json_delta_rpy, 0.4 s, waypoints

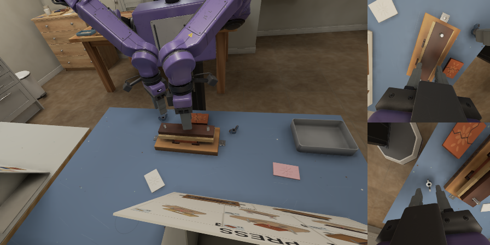R 394 -89 63, 0 0 -100, 85 53 0, 36. L 521 19 98, 1 0 -100, -100 2 -1, 36. Base. Camera 953 61 508, -72 -9 -69, 1 99 -14

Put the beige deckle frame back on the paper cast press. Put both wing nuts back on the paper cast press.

{"right": {"position": {"x": 0.1, "y": 0.3, "z": 0.0}}, "left": {"position": {"x": -15.3, "y": 136.9, "z": -0.9}, "rotation": {"roll": 0.0, "pitch": 0.1, "yaw": 29.1}}, "base": {"forward": 0.1, "left": 0.0, "turn_left": 0.0}}
